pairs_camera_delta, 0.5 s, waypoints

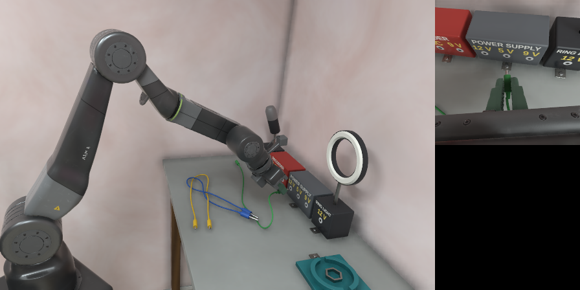R 191 131 937, 54 60 59, 48 36 -80, 11. Base. Camera 1373, 6 -92 -39

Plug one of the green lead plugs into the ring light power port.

position x=+45 y=+65 z=-74 rotation rx=-0.8 ry=+12.2 rz=+5.0 grip=-11 | base forward=+0 left=+0 turn_left=+0.0
